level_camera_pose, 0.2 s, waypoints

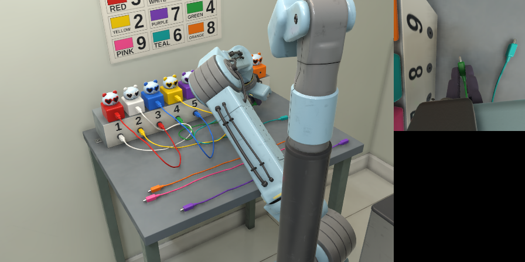R 163 619 1192, 35 87 35, 71 0 -71, 11. Base. Camera 666, -3 52 85, 100 5 0
R541655548535587535571500429011 B500500500

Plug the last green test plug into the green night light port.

R536651546526587542585500448000
